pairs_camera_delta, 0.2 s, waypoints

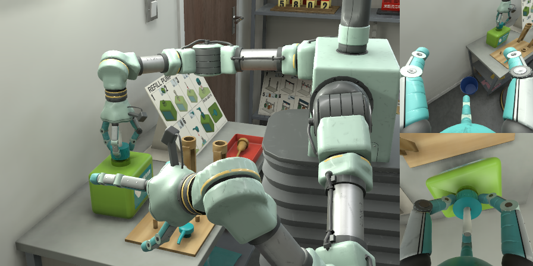R -228 43 1508, 1 92 39, -90 18 -41, 47, tips 0 -30 146, 28 17 146, -26 17 146. L -99 106 874, -60 12 79, 60 -58 54, 142, tips 0 82 147, 71 -41 147, -71 -41 147. Base. Camera 813, -1 -92 -40

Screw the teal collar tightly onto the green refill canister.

R: position x=+2 y=+1 z=-2 rotation rx=-0.3 ry=-3.7 rz=-2.1 grip=-13 thumb thumb_x=+0 thumb_y=-1 thumb_z=+0 index index_x=+0 index_y=+1 index_z=+0 middle middle_x=+0 middle_y=+1 middle_z=+0 | L: position x=+0 y=+0 z=+0 rotation rx=+0.0 ry=+0.0 rz=+0.1 | base forward=+0 left=+1 turn_left=+0.0
